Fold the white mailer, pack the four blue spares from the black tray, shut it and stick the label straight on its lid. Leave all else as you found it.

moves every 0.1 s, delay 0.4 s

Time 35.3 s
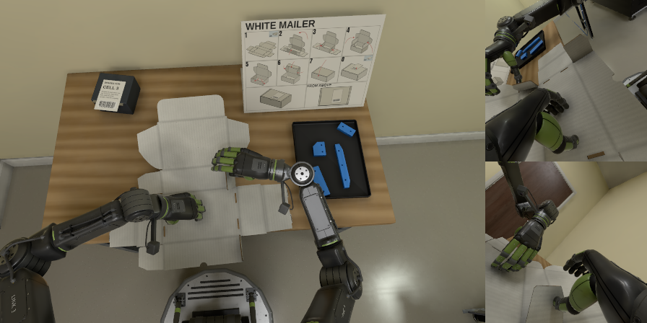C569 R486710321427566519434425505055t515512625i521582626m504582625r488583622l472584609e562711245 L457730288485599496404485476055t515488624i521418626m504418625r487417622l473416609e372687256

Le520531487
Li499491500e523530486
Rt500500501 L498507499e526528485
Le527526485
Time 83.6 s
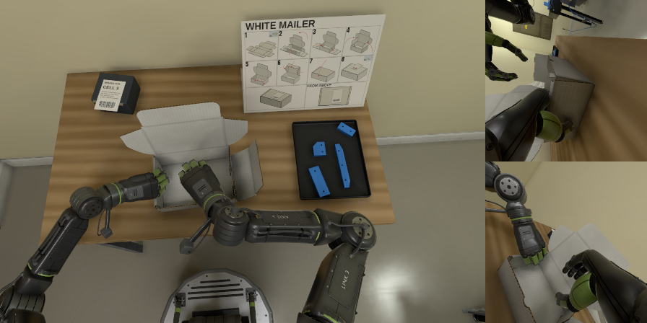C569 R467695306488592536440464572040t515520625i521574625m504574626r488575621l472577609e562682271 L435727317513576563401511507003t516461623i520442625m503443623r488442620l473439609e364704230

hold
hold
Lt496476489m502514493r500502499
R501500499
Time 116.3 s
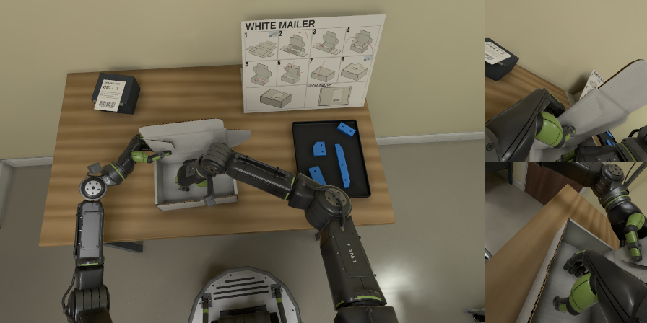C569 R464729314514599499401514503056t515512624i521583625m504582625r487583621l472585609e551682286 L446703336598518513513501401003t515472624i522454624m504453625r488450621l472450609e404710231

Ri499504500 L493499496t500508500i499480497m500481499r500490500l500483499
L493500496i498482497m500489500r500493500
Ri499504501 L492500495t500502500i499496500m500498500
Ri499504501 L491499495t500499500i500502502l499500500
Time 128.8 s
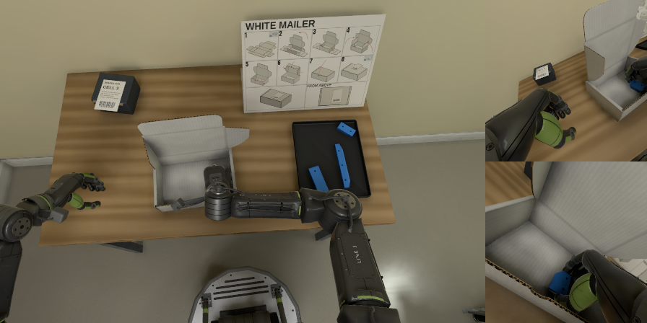C569 R477729314500600500486500599043t515517624i521575625m504575625r488569621l472571610e559685285 L403701299534594499495500400026t515474624i521433625m504433626r488433621l473430609e372676203

Rt501500500i500499500m500499500
Rt500498500i500502500m500502500r500502500l500502500
Rt500496500i500504500m500504500r500505500l500505500
Rt500496500i500506500m500506500r500512500l501510500
Ri500504500m500504500l500509500
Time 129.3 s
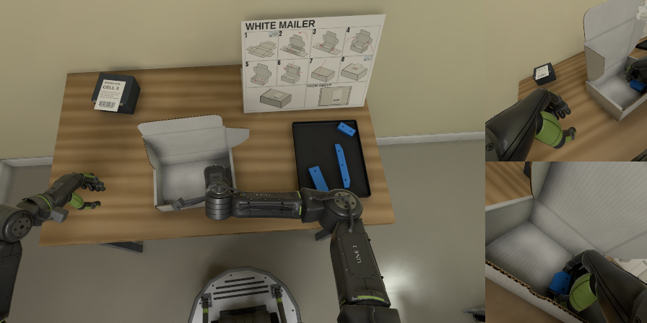C569 R477729315500600500486500599043t515517624i521575626m504575625r488569621l472571610e559685285 L403701299534594499495500400026t515474624i521433625m504433626r488433621l473430609e372676203

Rt500498500l500507500
hold
hold
Rt500501500
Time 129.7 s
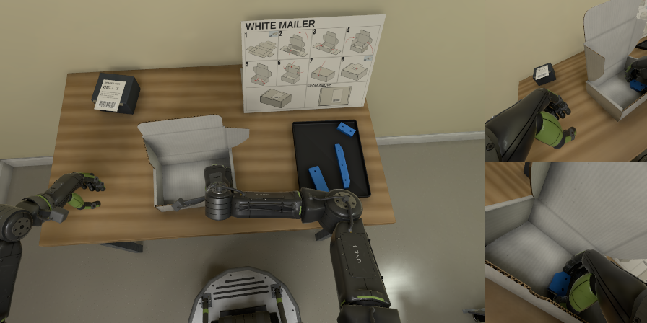C569 R477729315500600500486500599051t515513625i521579626m504579626r487574621l472577610e559685285 L403701299534594499495500400026t515474624i521433625m504433626r488433621l473430609e372676203

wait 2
R501489499
R501472499
R502460500500501500500
R505457500e498477509
R513462501500503499500
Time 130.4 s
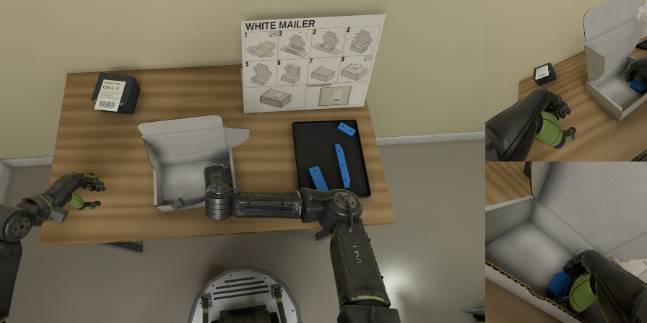C569 R477729314500600500486500599054t515512625i521581626m504581625r487581621l472584610e559685285 L403701299534594499495500400026t515474624i521433625m504433626r488433621l473430609e372676203

R525471503500507497500
R537481504499510496500
R546489506499512496500
R551494507498513495500e530488499
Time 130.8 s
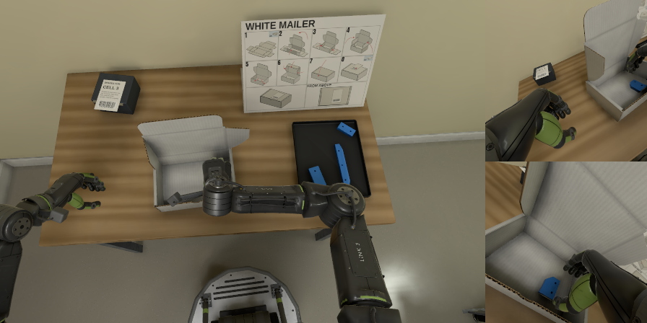C569 R478715315500600500486500599054t515513625i521581626m504581625r487581621l472584610e558678288 L403701299534594499495500400026t515474624i521433625m504433626r488433621l473430609e372676203

R551495508498513495500e534475500
R550495510499512495500e533474498
R549497513499511495500e529483495
R548499518499510496500
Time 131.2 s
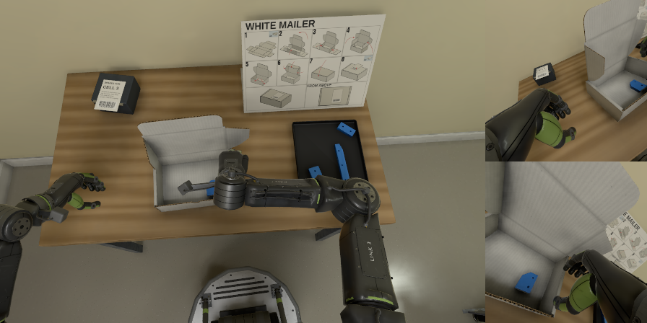C569 R492706317504600499500501600054t515513625i521581626m504581625r487581621l472584610e566674288 L403701299534594499495500400026t515474624i521433625m504433626r488433621l473430609e372676203

R547500522499509497500
R546501525499508497500
R546501526499507497500
R545501526500507497500e518493492
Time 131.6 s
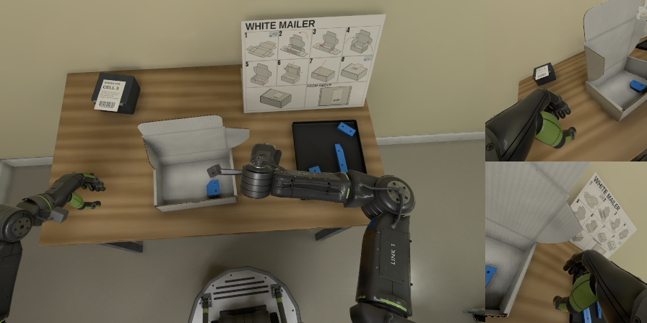C569 R514704321511599495519502598054t515513625i521581626m504581625r487581621l472584610e581665287 L403701299534594499495500400026t515474624i521433625m504433626r488433621l473430609e372676203

R545502526500507497500
R545502526500507497500
R545502526500507497500
R545502527500507497500
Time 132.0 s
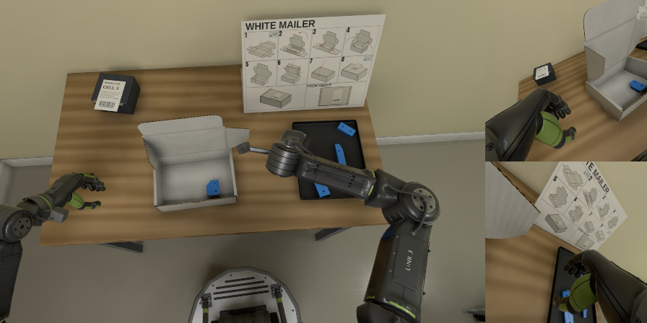C569 R534705332514599492531503595054t515513625i521581626m504581625r487581621l472584610e591664283 L403701299534594499495500400026t515474624i521433625m504433626r488433621l473430609e372676203

R545502527500508497500
R545501526500508497500
R545501526500507497500
R545501527500507497500
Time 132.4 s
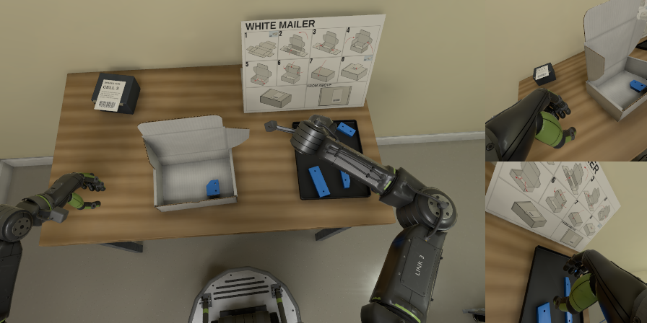C569 R554706344518598489541502591054t515513625i521581626m504581625r487581621l472584610e598662280 L403701299534594499495500400026t515474624i521433625m504433626r488433621l473430609e372676203

R545502527500507497500
R534501520501505498500
R515499509501502499500
R503498501
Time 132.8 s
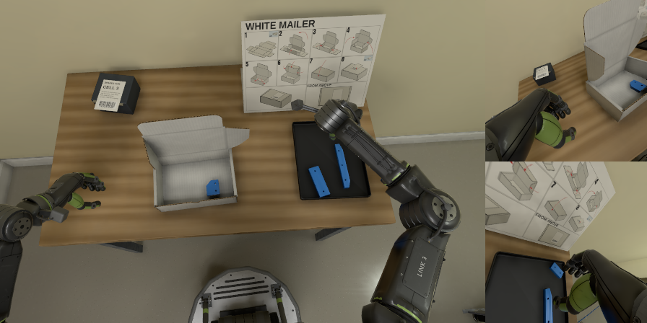C569 R574707356520597486552502586054t515513625i521581626m504581625r487581621l472584610e598662279 L403701299534594499495500400026t515474624i521433625m504433626r488433621l473430609e372676203

R500498499501500499500
hold
hold
R500500499
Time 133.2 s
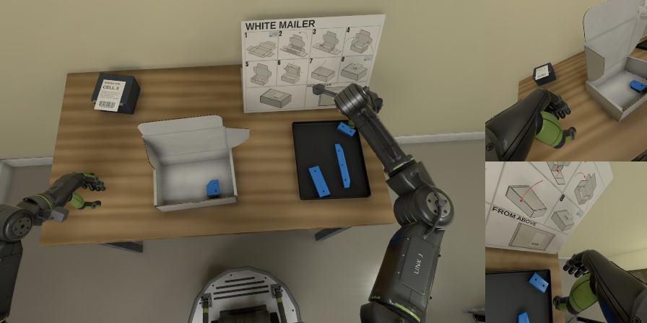C569 R588708364522596483558501581054t515513625i521581626m504581625r487581621l472584610e595661281 L403701299534594499495500400026t515474624i521433625m504433626r488433621l473430609e372676203

hold
R499500499
hold
R500500499
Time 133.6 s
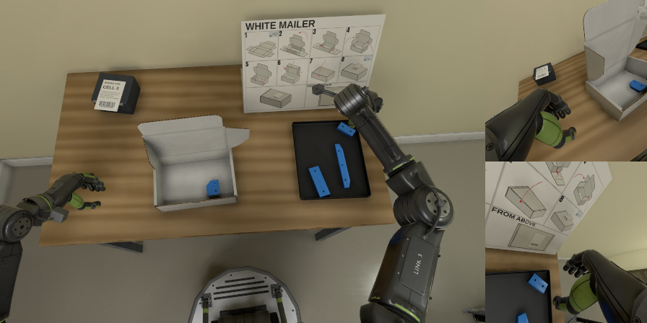C569 R588708364522596484558500581054t515513625i521581626m504581625r487581621l472584610e595661281 L403701299534594499495500400026t515474624i521433625m504433626r488433621l473430609e372676203

hold
hold
R500511499t500505500i500495500m500495500r500495500l500496499
R500523498l500492499
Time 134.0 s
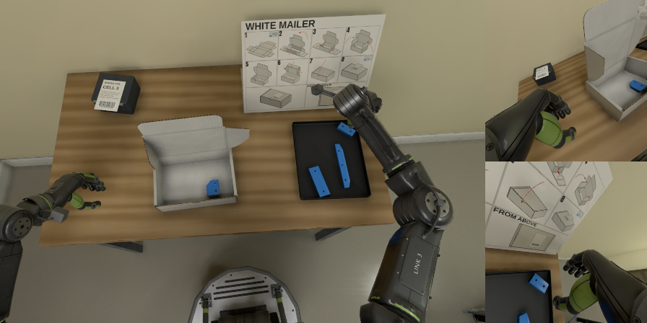C569 R587708364522596484558500581054t515513625i521581626m504581625r487581621l472584610e595662281 L403701299534594499495500400026t515474624i521433625m504433626r488433621l473430609e372676203

R500529498t500505500i500495500m500495500r500495500l500497500
R500527499t500504500i500495500m500495500r500496500l500496500
R500525499500499500500t500502500i500498500m500499500
R500523499t500510498i500494499m500497499e496507500
R501520499t500503499i500497499
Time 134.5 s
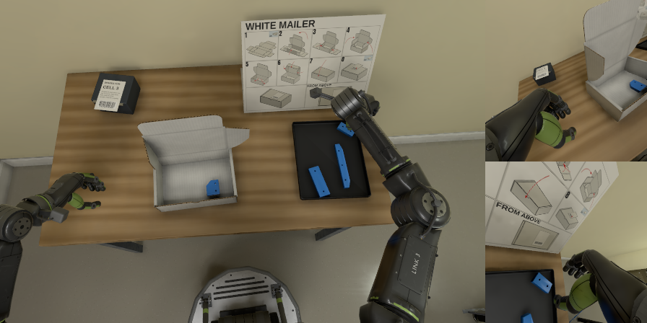C569 R587714364522596484558500581047t515516625i521578626m504578625r487577621l472579609e595664281 L403701299534594499495500400026t515474624i521433625m504433626r488433621l473430609e372676203

R501517499t500509498i500494499m500496499
R501510499t500497501i500502501m500500501
R500502499m500501501
R500502498
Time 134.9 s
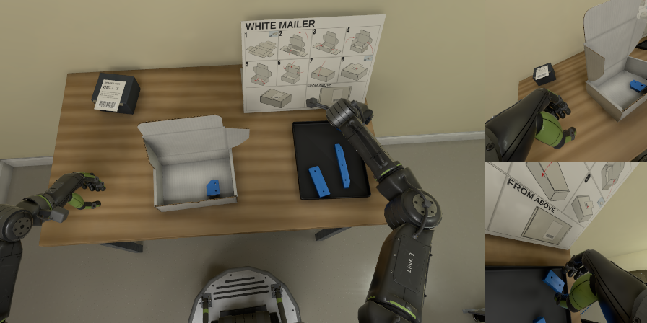C569 R587725364523596484557500582038t515521624i521573625m504574625r488574621l472575609e593669281 L403701299534594499495500400026t515474624i521433625m504433626r488433621l473430609e372676203

Ri500502500r500500501
Rt500505500i500495500m500495500r500496501l500495500
hold
Ri500494500m500495500r500495500l500495500
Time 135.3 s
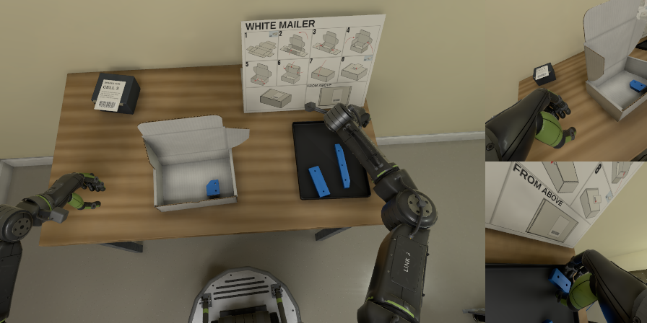C569 R587729364523596484557499582033t515523624i521571625m504572625r487573621l472575609e592670281 L403701299534594499495500400026t515474624i521433625m504433626r488433621l473430609e372676203

Rt500504500i500494500m500495500r501494500l500495500
Rt500504500i500494500m500495500l500495500
Rt500499500i500499500m500494500r501495500l500495500
Rt500502499i500497499m500499499r500492500l500493500
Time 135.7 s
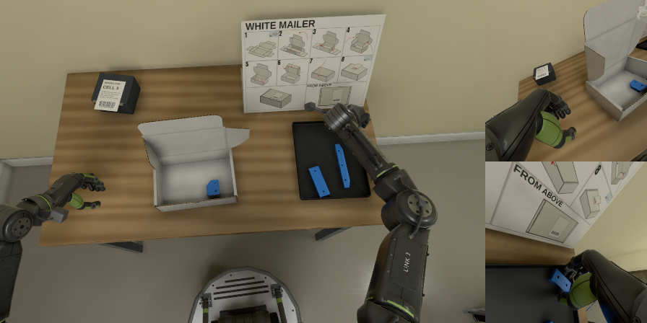C569 R587729365524596485557499582027t515526624i521567626m504568625r487572622l472571609e592670281 L403701299534594499495500400026t515474624i521433625m504433626r488433621l473430609e372676203

Rt500509498i500493498m500499499r500492500 L501499499
Rt501516496i500490497m500498498
Rt501519495i500489497m500496498
Rm500495498r500497499
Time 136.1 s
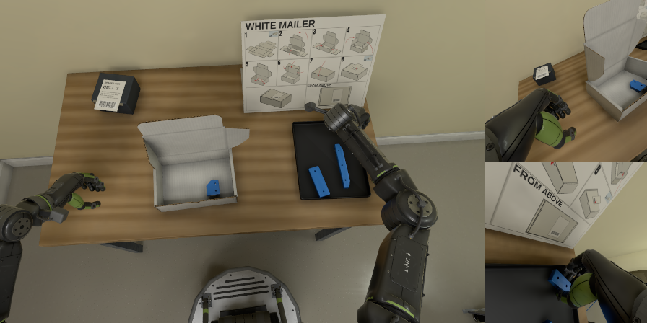C569 R587729365523596485557499582024t515526625i521565626m504564626r488566622l472565609e592670281 L403701299534594499495500400026t515474624i521433625m504433626r488433621l473430609e372676203

R500502498t501517495
hold
Rt502516495
hold
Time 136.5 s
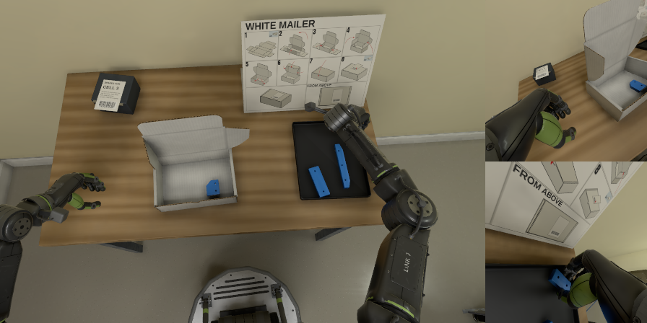C569 R587729365523596485557499582021t515528624i521564626m504565625r488559622l472560609e592670281 L403701299534594499495500400026t515474624i521433625m504433626r488433621l473430609e372676203

hold
R500499498
R499482498
R497464497
R489461491500498501500t501514497
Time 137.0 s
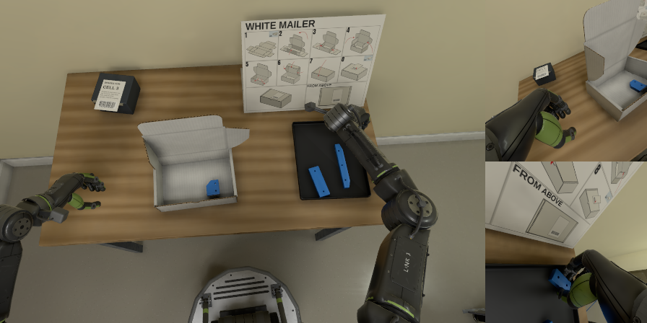C569 R587729365523596485557499582021t515529624i521565626m504565625r488557621l472560609e592670281 L403701299534594499495500400026t515474624i521433625m504433626r488433621l473430609e372676203

R477470484500496501500t501510497i500490497m500496499
R466481478500494500500t501512497
R459488475499493500500t501515496i499489497m500495499e501494501
R455490473499493500500t502517495i499489497r500499500
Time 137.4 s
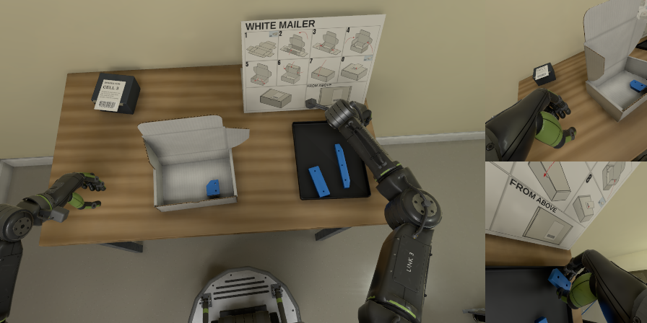C569 R586722364523596484557500582021t515529624i521565626m504565625r488557621l472560609e594668281 L403701299534594499495500400026t515474624i521433625m504433626r488433621l473430609e372676203

R455490473500493500500
R455491472500493501500m501495498
R455491472499492501500
R455491472499492500500
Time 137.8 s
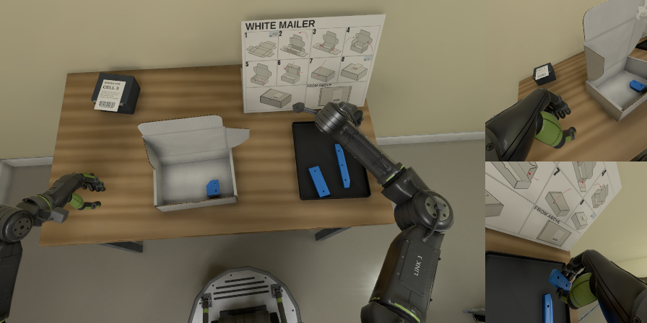C569 R573713356524596487550500587021t515528624i521564626m504565625r488557621l472560609e597664279 L403701299534594499495500400026t515474624i521433625m504433626r488433621l473430609e372676203

R455491472499493500500e481499510
R455491473499493500500e480498510
R455490473500492500500e476497511
R455491473500492501500t501511497i500491497m500496498r500501500e474489512
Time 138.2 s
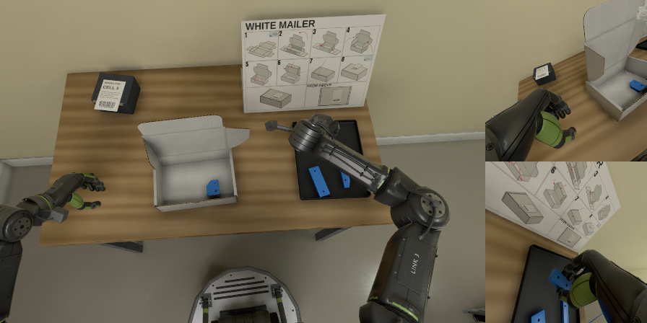C569 R553709344525596490540499592021t515528624i521564626m504565626r488556621l472560609e594665281 L403701299534594499495500400026t515474624i521433625m504433626r488433621l473430609e372676203

R456492474499493501500e472475513
R455493477499493500500t501513496i500490497e467469513
R453494480500492500500t501515496e463470511
R451497484500492501500t502517495i499489497m500496499r500499500e459473508 Le500498500
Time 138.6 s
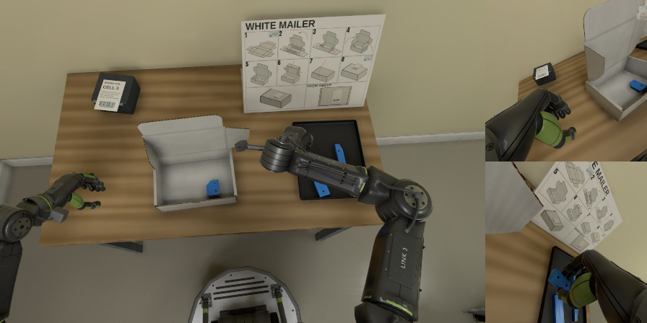C569 R533705332527596493529499596021t515528624i521564626m504565626r488556621l472560609e586664285 L403701299534594499495500400026t515474624i521433625m504433626r488433621l473430609e372676203

R450498487499492501500e457481505 L501498499500500500500
R450500488499492500500t501514496i499490497 Le500502502
R450499489500492500500t501512497i500491497r500501500
R450498490501492501500
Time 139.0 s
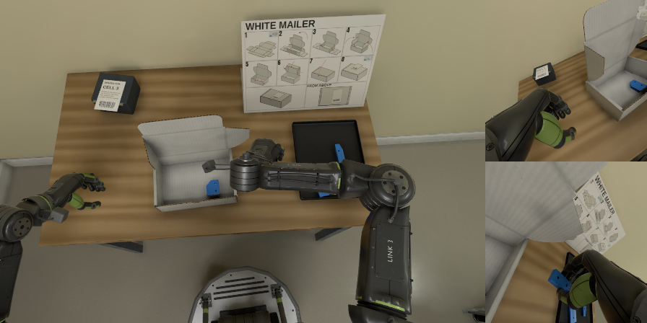C569 R513703323528596496518499598021t515528624i521564626m504564625r488557621l472560609e572653291 L403701299534594498495500400026t515474624i521433625m504433626r488433621l473430609e372676203

R451502489500492501500
R450499489500492501500m500496499
R450499489500492500500t501512497i499492498e456510490
R449500489501492500500t502514497i499491498e456509486
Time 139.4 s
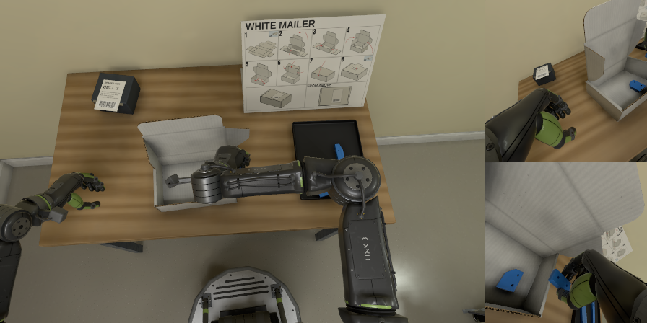C569 R490702318528596499506500600021t515528624i521564626m504565625r488556621l472560609e552647292 L403700299534594499495500400026t515474624i521433625m504433626r488433621l473430609e371675203

R453500490501493501500t502515496i499490497m500495498e457502484
R472499493501495501500t502517496i500488497r500499500
R492498497
Rt501514496i500490497m500496498
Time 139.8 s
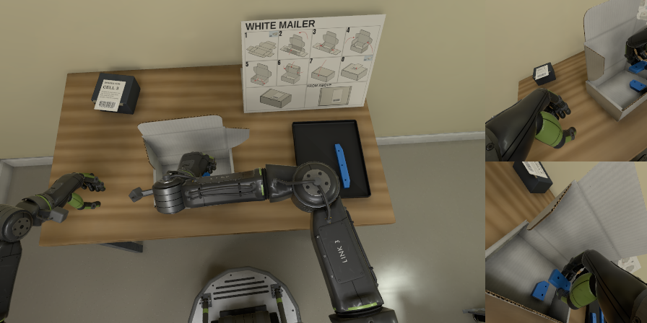C569 R467703314528596501494501600021t515528624i521564626m504565626r488557621l472560609e533650289 L403701299534594498495500400026t515474624i521433625m504433626r488433621l473430609e372675203

R503499500t501511497i499491497
Rr500501500
Rm500497499
Rt501512497
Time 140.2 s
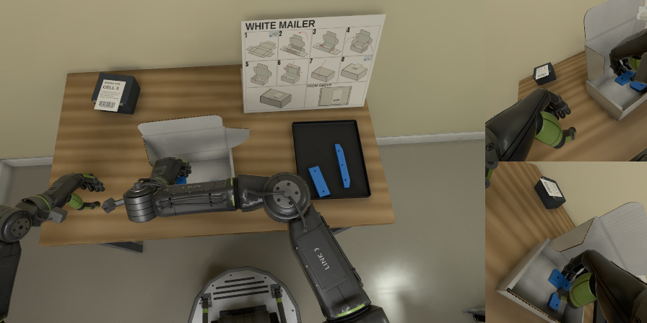C569 R454703311528596504487500599021t516528624i521564626m504564625r488556621l472560609e522650285 L403701299534594498495500400026t515474624i521433625m504433626r488433621l473430609e372676204

R502498499 L501499499
hold
R502498499
hold
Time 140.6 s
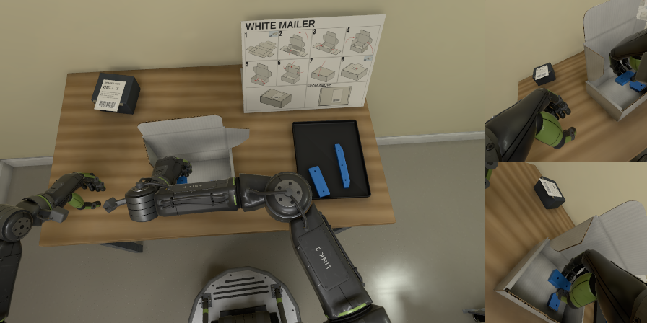C569 R454703311527596504487500599021t515527624i521564626m504564625r488557621l472560609e522651285 L403701299534594498495500400026t515474624i521433625m504433626r488433621l473430609e372676203

hold
R501516498
R502533498e497530498
R502539498e499536497
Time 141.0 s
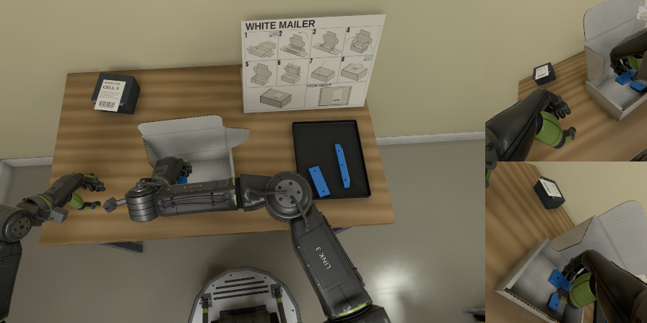C569 R454703311527596504487499599022t515528624i521564626m504564625r488557621l472560609e522650285 L403701299534594498495500400026t515474624i521433625m504433626r488433621l473430609e372676203

R502537499e498535495
R502532499500500500500e498529494
R501527498e498526493
R501520498e498519494
